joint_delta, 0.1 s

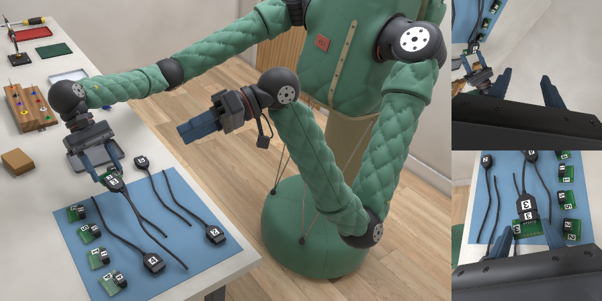R joints 64 17 -43 68 -93 91 -57, 961 -15 87, -9 66 -75, 99 11 -2, 54. L joints 43 20 -11 118 -152 83 136, 861 208 295, 89 -28 -35, 44 46 77, 54. Torso joints 552. Camera 1215 771 769, -50 -61 -61, -79 61 4

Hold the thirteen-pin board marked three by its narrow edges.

R484503492496494484472490
